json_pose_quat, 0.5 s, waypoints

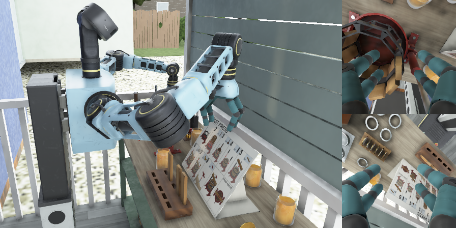R 389 -332 435, 0 0 -100, -62 79 0, 57, tips 19 -37 131, 19 37 132, -19 36 131, -19 -36 131. L 489 375 232, 0 0 -100, 28 -96 0, 58, tips 19 37 131, 19 -38 131, -19 -35 131, -19 35 131. Base. Camera -13 -1027 742, 31 89 -34, 94 -33 2
{"right": {"position": [0.389, -0.332, 0.435], "rotation": [0.000, -0.327, 0.945, 0.000], "gripper": 0.057, "thumb": [0.019, -0.037, 0.131], "index": [0.019, 0.037, 0.132], "middle": [-0.019, 0.036, 0.131], "ring": [-0.019, -0.036, 0.131]}, "left": {"position": [0.489, 0.375, 0.232], "rotation": [0.000, -0.990, -0.143, -0.002], "gripper": 0.058, "thumb": [0.019, 0.037, 0.131], "index": [0.019, -0.038, 0.131], "middle": [-0.019, -0.035, 0.131], "ring": [-0.019, 0.035, 0.131]}, "base": [0.000, 0.000, 0.000]}

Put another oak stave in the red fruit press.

{"right": {"position": [0.388, -0.332, 0.435], "rotation": [0.001, -0.327, 0.945, 0.000], "thumb": [0.019, -0.036, 0.131], "index": [0.019, 0.037, 0.131], "ring": [-0.019, -0.037, 0.131]}, "left": {"position": [0.488, 0.292, 0.299], "rotation": [0.002, -0.998, 0.062, 0.000], "gripper": 0.057, "index": [0.019, -0.037, 0.131], "middle": [-0.019, -0.036, 0.131], "ring": [-0.019, 0.036, 0.131]}}
